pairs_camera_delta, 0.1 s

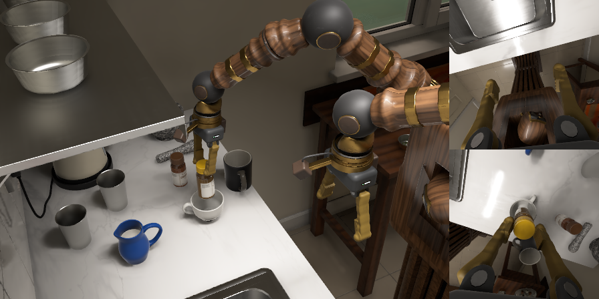R -50 34 1158, -7 83 56, -53 -50 68, 38. L 210 111 840, 5 79 61, -40 -55 74, 100. Camera 924, -5 -78 -62

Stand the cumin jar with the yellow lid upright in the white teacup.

R: position x=+1 y=+11 z=+8 rotation rx=+0.1 ry=+0.0 rz=+0.0 grip=-38 | L: position x=+0 y=+0 z=+0 rotation rx=+0.0 ry=+0.0 rz=+0.1
